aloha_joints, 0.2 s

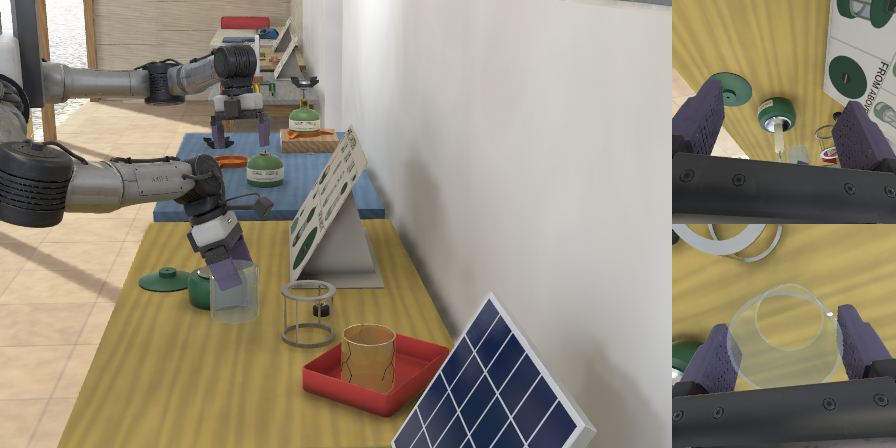R joints 68 80 -82 126 57 -73 -107, 435 -408 131, 36 -14 -92, -36 -93 0, 83. L joints 82 28 -72 100 86 -97 131, 525 70 258, 4 -15 -99, 86 -49 11, 94. Torso joints 373. Base. Camera 231 -1813 643, 25 92 -29, 97 -26 1
[1.435, 0.482, -1.252, 1.742, 1.507, -1.686, 2.278, 1.00, 1.185, 1.391, -1.438, 2.200, 0.987, -1.280, -1.862, 0.88, 0.373, 0.000, 0.000, 0.000]

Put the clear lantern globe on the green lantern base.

[1.435, 0.482, -1.252, 1.741, 1.507, -1.687, 2.278, 1.00, 1.262, 1.375, -1.370, 2.260, 1.092, -1.379, -1.932, 0.82, 0.373, 0.000, 0.000, 0.000]
